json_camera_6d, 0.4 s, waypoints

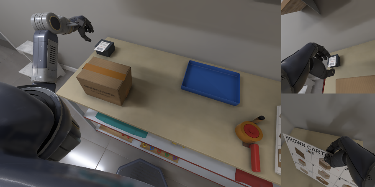R 877 154 487, 3 -8 100, 88 47 2, 1, tips 14 41 124, 20 58 125, 5 55 126, -13 51 121, -27 54 109. L -259 -300 671, 20 24 95, -7 97 -23, 40, tips 15 -19 125, 21 -74 126, 4 -74 126, -13 -75 122, -28 -77 109. Base. Head 24 57. Camera 744, 0 -55 -84
{"right": {"position": [0.877, 0.154, 0.487], "rotation": [0.469, -0.879, -0.085, 0.883, 0.470, 0.016], "gripper": 0.001, "thumb": [0.014, 0.041, 0.124], "index": [0.020, 0.058, 0.125], "middle": [0.005, 0.055, 0.126], "ring": [-0.013, 0.051, 0.121], "little": [-0.027, 0.054, 0.109]}, "left": {"position": [-0.259, -0.300, 0.671], "rotation": [0.978, 0.018, -0.207, -0.066, 0.971, -0.230], "gripper": 0.040, "thumb": [0.015, -0.019, 0.125], "index": [0.021, -0.074, 0.126], "middle": [0.004, -0.074, 0.126], "ring": [-0.013, -0.075, 0.122], "little": [-0.028, -0.077, 0.109]}, "base": [0.000, 0.000, 0.000], "head": [0.421, 0.988]}

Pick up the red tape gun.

{"right": {"position": [0.877, 0.154, 0.487], "rotation": [0.470, -0.879, -0.083, 0.882, 0.470, 0.016], "gripper": 0.036, "thumb": [0.015, 0.020, 0.125], "index": [0.020, 0.077, 0.126], "middle": [0.005, 0.073, 0.126], "ring": [-0.013, 0.073, 0.122], "little": [-0.028, 0.075, 0.109]}, "left": {"position": [-0.259, -0.300, 0.671], "rotation": [0.978, 0.025, -0.208, -0.073, 0.972, -0.225], "gripper": 0.041, "thumb": [0.015, -0.019, 0.125], "index": [0.021, -0.074, 0.126], "middle": [0.004, -0.074, 0.125], "ring": [-0.012, -0.075, 0.121], "little": [-0.028, -0.077, 0.109]}, "base": [0.000, 0.000, 0.000], "head": [0.420, 0.988]}
